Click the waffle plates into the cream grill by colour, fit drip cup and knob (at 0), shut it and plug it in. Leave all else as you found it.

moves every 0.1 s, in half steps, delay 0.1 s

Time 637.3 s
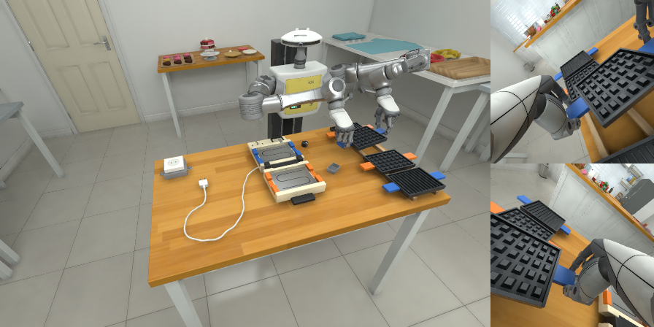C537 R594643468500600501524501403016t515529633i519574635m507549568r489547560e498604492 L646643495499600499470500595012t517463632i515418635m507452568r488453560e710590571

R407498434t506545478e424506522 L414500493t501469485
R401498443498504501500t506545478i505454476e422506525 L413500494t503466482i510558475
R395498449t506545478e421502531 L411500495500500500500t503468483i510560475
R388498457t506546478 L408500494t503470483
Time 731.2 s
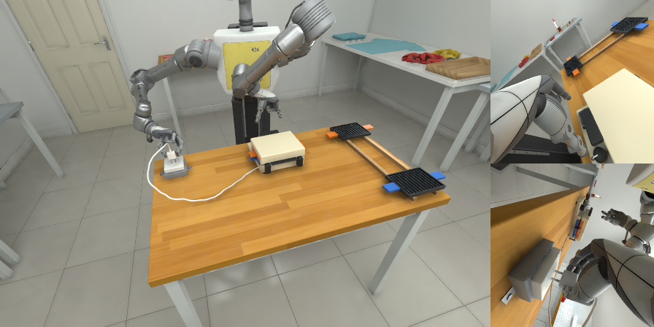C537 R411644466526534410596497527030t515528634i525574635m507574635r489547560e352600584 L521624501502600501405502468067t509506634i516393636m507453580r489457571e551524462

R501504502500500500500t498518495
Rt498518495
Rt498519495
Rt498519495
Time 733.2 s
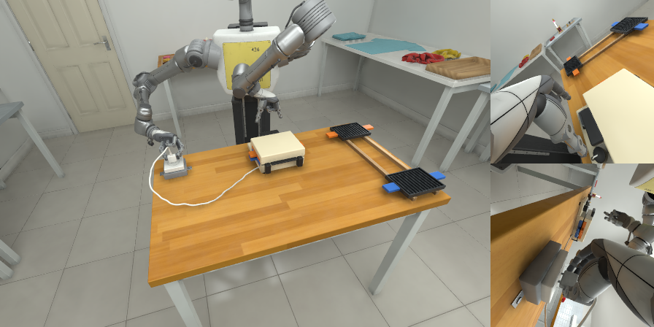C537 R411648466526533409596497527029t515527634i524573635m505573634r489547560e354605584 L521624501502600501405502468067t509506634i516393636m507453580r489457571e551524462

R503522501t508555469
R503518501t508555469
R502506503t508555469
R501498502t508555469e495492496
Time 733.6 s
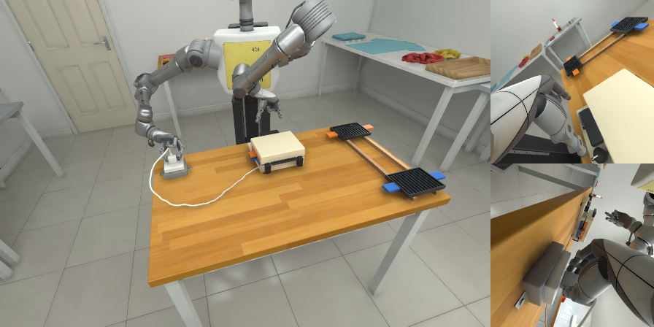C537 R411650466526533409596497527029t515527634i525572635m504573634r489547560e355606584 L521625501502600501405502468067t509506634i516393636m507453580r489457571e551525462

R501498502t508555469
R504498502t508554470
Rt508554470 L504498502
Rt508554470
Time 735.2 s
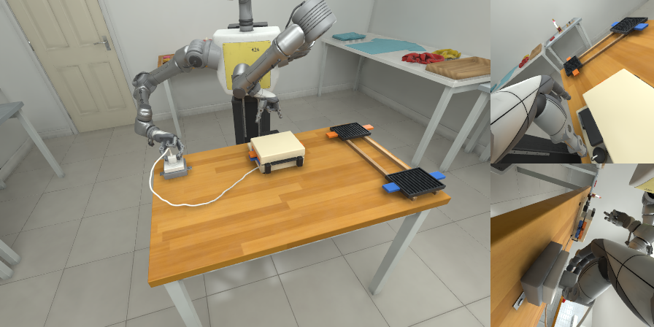C537 R411649466527534410596496527033t514525634i526574635m506575635r489547560e354604584 L521624501502600501405502468067t509506634i516393636m507453580r489457571e551524462

R501498502t500500499i500501500m500501500
Rt500498500i500503500m500503500
Rt499494500i500507500m500506500r500499503
Rt499496500i500506500r500499506
Rt500498500i500503500m500503500
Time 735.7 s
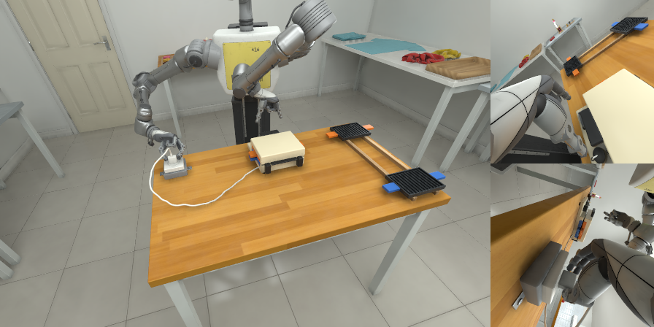C537 R411648466527534410596496527037t514523634i526576635m506577635r489547560e354604584 L521624501502600501405502468067t509506634i516393636m507453580r489457571e551524462

R502498503t500499500i500502500m500502500r500499506
R498492513t499497500i500504500m500504500r500498505
R495482524r500498504
R492470537e507492540
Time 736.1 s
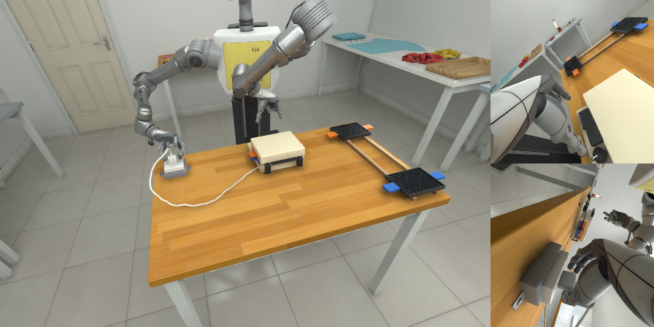C537 R411648467527534410596496527047t513519634i526582635m506582635r489545569e354604585 L521625501502600501405502468067t509506634i516393636m507453580r489457571e551524462

R491456543r500500501e510490552
R489438544r500500501e505472551
R490422538e498456540
R495426531e498458532
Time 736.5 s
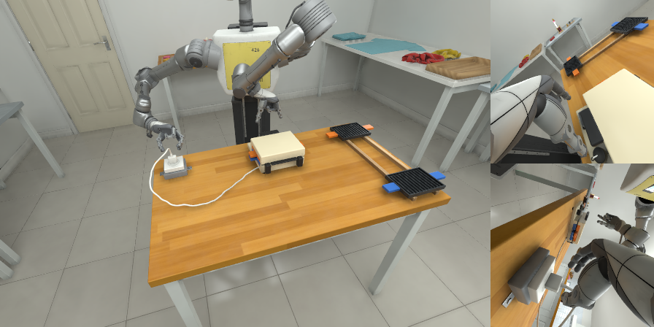C537 R409639475526534410596497527051t513517634i526585635m506585635r489544571e355599595 L521624501502600501405502468067t509506634i516393636m507453580r489457571e551524462

R497442523e500470523
R500466512e501488513
hold
R501496502
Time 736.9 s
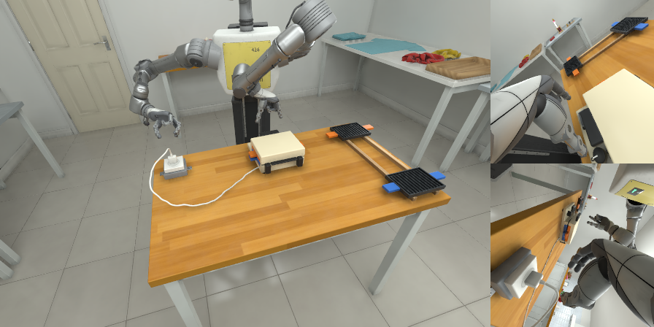C537 R407628479526534410596497527052t513517634i526585635m506585635r489543571e355592600 L521624501502600501405502468067t509506634i516393636m507453580r489457571e551524462

hold
hold
hold
hold
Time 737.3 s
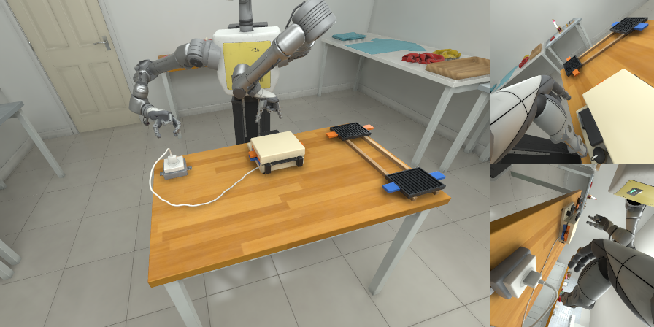C537 R407627480527534410596496527052t513517634i526585635m506585635r489543571e355592601 L521624501502600501405502468067t509506634i516393636m507453580r489457571e551524462

hold
hold
hold
hold
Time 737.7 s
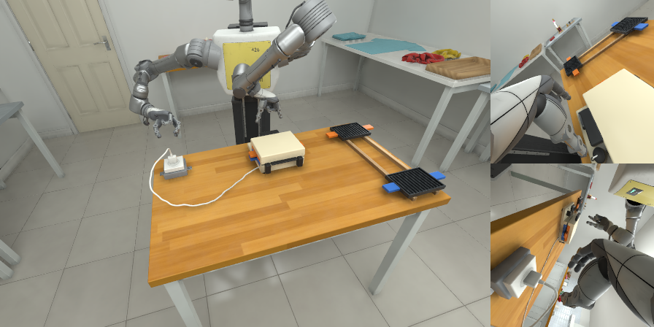C537 R407627480527534410596496527052t513517634i526585635m506585635r489543571e355592601 L521624501502600501405502468067t509506634i516393636m507453580r489457571e551524462

hold
hold
hold
hold
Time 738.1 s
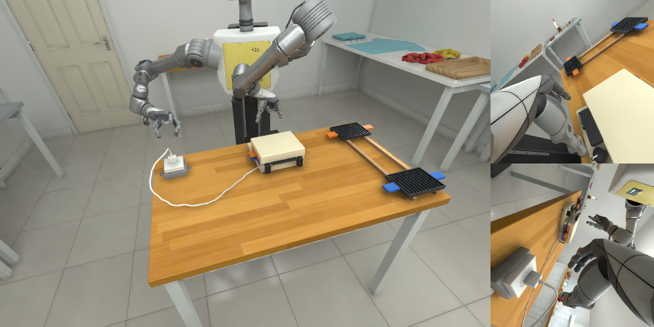C537 R407627480527534410596496527052t513517634i526585635m506585635r489543571e355592601 L521624501502600501405502468067t509506634i516393636m507453580r489457571e551524462

done
